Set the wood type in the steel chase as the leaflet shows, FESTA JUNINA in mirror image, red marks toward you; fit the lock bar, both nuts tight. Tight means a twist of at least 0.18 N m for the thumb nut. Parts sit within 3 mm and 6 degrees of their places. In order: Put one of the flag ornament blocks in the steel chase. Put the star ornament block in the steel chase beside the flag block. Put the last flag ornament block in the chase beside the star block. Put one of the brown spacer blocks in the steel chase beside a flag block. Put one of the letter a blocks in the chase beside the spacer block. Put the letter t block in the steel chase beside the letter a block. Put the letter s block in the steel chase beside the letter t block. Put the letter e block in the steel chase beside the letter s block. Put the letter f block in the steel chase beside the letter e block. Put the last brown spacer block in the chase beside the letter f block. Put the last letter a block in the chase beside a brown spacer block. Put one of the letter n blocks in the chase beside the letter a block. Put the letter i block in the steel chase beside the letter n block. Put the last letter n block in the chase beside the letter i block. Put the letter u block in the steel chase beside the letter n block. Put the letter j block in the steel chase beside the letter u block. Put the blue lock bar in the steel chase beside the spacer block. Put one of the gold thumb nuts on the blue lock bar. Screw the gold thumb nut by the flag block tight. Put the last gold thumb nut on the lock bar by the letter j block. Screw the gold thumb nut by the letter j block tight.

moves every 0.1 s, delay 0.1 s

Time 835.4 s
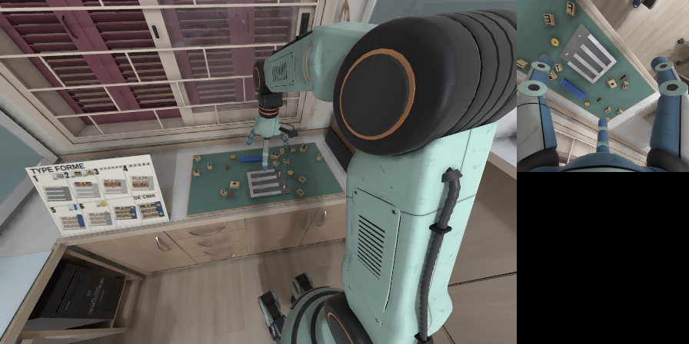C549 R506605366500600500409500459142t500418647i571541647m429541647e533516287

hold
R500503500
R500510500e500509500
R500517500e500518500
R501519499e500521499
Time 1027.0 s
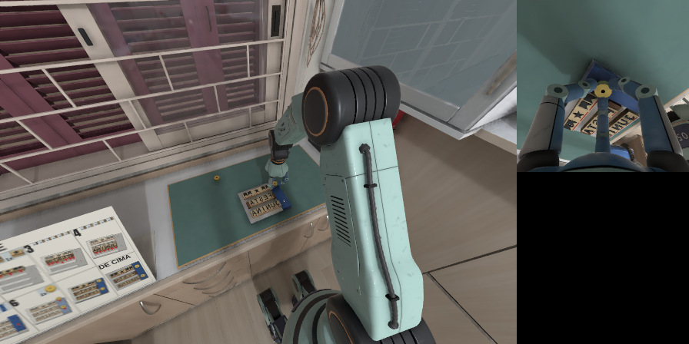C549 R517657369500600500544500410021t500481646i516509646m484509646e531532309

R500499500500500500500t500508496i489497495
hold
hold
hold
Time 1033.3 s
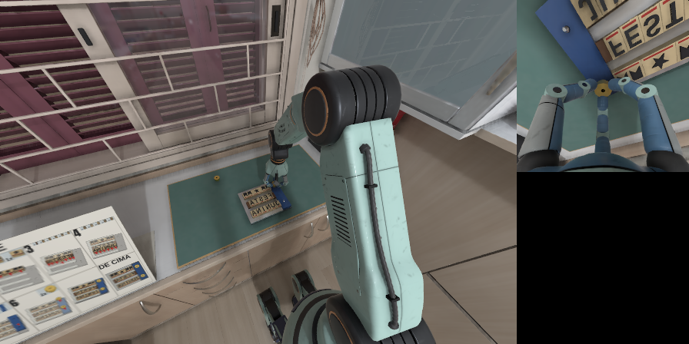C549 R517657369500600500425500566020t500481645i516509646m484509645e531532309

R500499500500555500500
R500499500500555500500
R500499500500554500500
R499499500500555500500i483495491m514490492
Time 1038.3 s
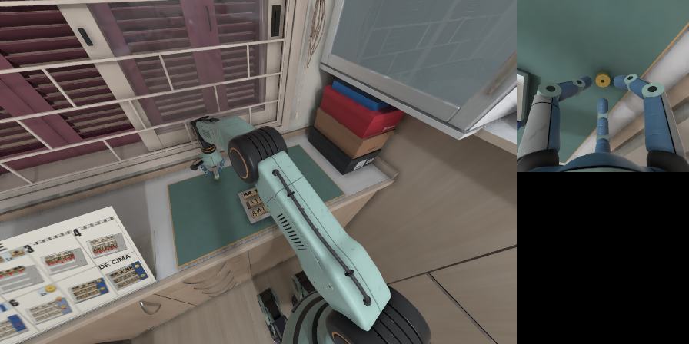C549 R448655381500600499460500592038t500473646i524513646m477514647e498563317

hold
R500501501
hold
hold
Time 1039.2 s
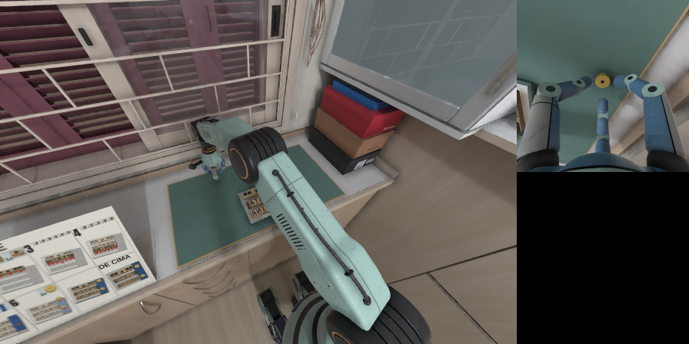C549 R447656381499600500478500598038t500473646i524513646m477514647e498564317

R500513500500501500500
R500512500
R500508500
R500504500
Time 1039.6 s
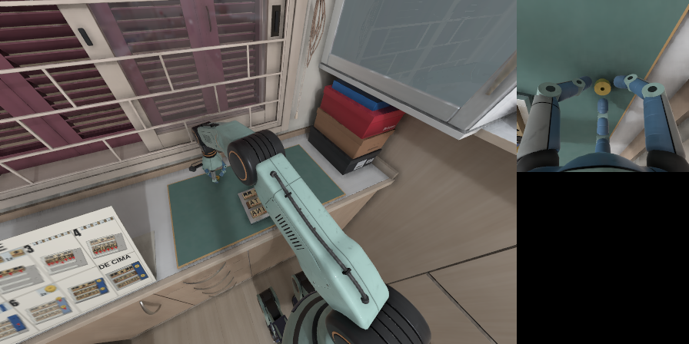C549 R447661381500600499483500599038t500473646i524513646m477514647e497566318

hold
hold
hold
Rt500511500i490495500m510494500
hold
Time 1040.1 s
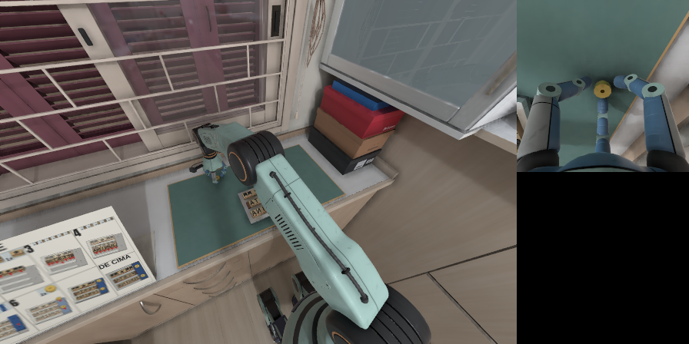C549 R447662381499600499483500599038t500473646i524513646m477514647e497567318

Rt500511500i490495500m510494500
Rt500501499i496498498m504497498
Rt500505496i492495494m510494493
Rt500510494i486492491m515491490
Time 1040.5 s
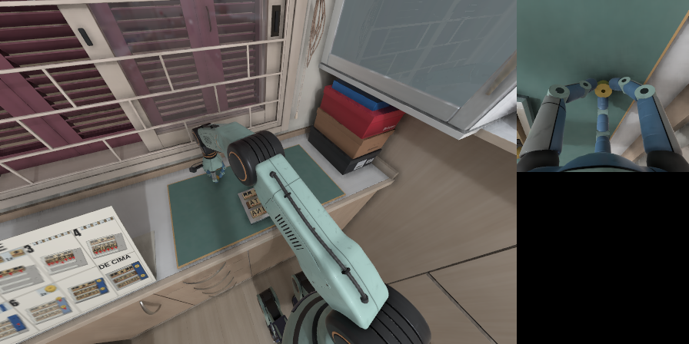C549 R447662381499600500483500599022t500481647i517510647m483510648e497567318

R502495499500499500500t500511494
R507485497500497500500t500507497i492497496m509495495
R517477493500488500500
R530472488500474500500i491496496m510494495
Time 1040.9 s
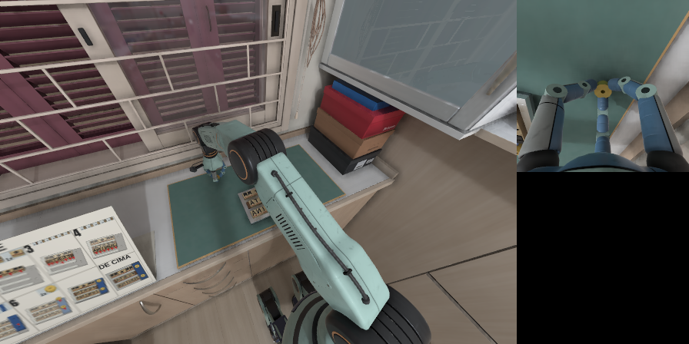C549 R449660381500600499481500598020t500482645i516508645m484509646e498564317

R539476484500463500500m510493495
R543485482500457499500t500508497i489495495m512492494
R543493481500453499500t500509496i487494494m513491493
R542498482500451499500t500510495i487494493m514491492
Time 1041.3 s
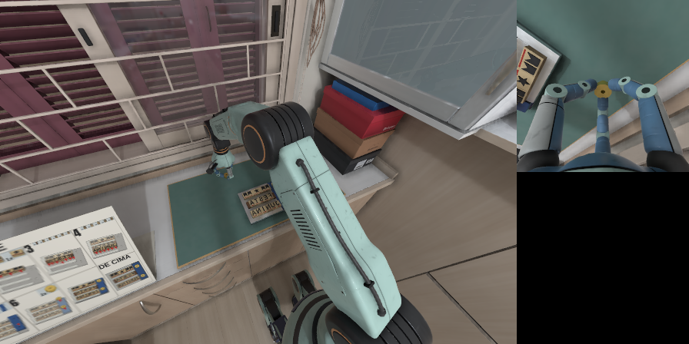C549 R464650374499600500435499576021t500481645i516509645m484509646e508545311

R540500483500451499500
R538500483500451499500
R538500483499451499500
R538500484499451499500
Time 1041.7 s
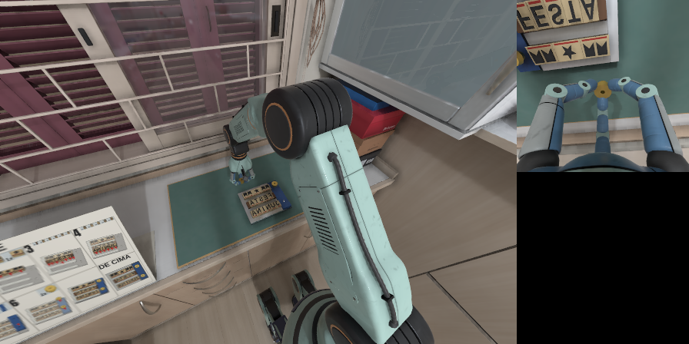C549 R482650367499600501401499513020t500482645i515508645m484509646e517534306

R538499485500451500500
R538499484500451500500
R541500482500451499500
R543501482500451499500
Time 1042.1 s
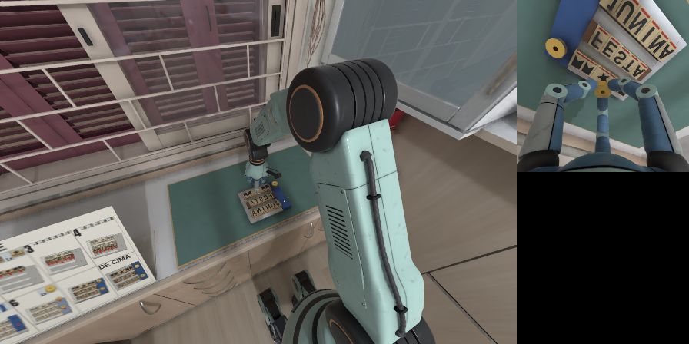C549 R499650360499600500419499442020t500482645i515508645m484509646e525527301

R545502481500453499500
R544504481500460499500
R537507484500470500500
R527509489500481500500
